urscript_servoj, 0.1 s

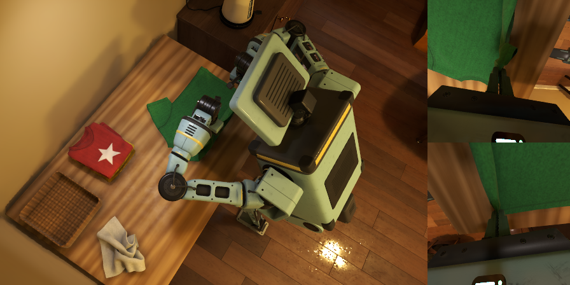R joints 118 40 -77 122 96 -102 -10, 411 -153 58, -10 -2 -99, 99 4 -10, 3. L joints 128 37 -78 121 104 -101 -7, 408 131 115, -8 -1 -100, -100 5 7, 4. Torso joints 281. Base. Camera 179 658 1412, 13 -36 -92, -82 -56 10
servoj([2.0591, 0.6999, -1.3423, 2.1286, 1.6746, -1.7776, -0.1699]) # right
rq_move(248) # right
servoj([2.2352, 0.6487, -1.3546, 2.1057, 1.8170, -1.7566, -0.1266]) # left
rq_move(245) # left
set_torso([0.281])
set_base([0.000, 0.000, 0.0000])

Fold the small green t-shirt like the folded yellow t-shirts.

servoj([2.0574, 0.6893, -1.3405, 2.1596, 1.6825, -1.7762, -0.1270]) # right
rq_move(255) # right
servoj([2.2334, 0.6721, -1.3463, 2.1485, 1.8299, -1.7559, -0.1055]) # left
rq_move(241) # left
set_base([0.010, -0.006, 0.0017])
